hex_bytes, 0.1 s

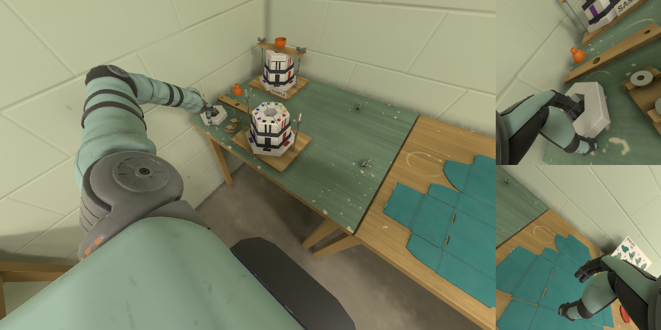R 475 372 64, 0 100 0, 88 0 47, 50, tips 13 8 105, 18 71 105, 4 71 106. L -234 539 658, 0 100 1, -5 1 -100, 47, tips 13 -8 105, 18 -69 106, 4 -67 105. Base. Head 42 50. Camera 562, -8 82 56, 100 10 0

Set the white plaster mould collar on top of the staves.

8008008008008008005DB8008008008008008008008008008027FE82180080080084180080080080081880080080F800800800800800800
